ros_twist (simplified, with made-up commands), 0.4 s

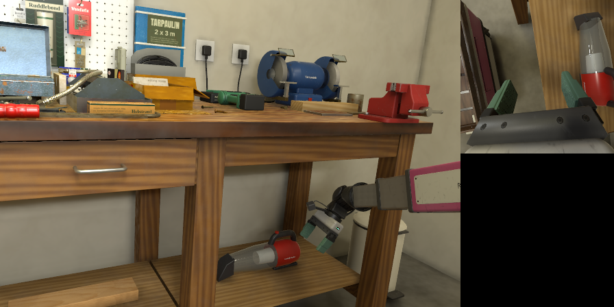R 657 -100 476, 14 53 -84, 99 -1 17, 80. Camera -251 755 1016, 85 -48 -21, -47 -88 7

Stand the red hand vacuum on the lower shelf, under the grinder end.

finished: true
